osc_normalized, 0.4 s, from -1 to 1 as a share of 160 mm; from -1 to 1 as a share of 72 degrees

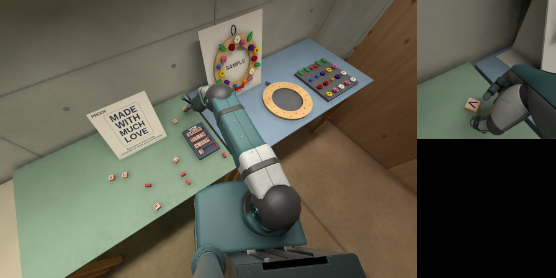R 733 243 61, 13 59 -79, 85 -48 -21, 21, tips 15 22 124, 15 72 125, 7 44 74. Base. Camera 6 168 945, 48 -4 -87, -8 -100 0

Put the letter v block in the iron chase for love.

[0.067, 0.004, -0.065, 0.017, 0.006, -0.027, 0.55, 0.000, 0.000, 0.000, 0.000, 0.000, 0.000, 0.000, 0.000, 0.000, 0.000, 0.000, 0.000]
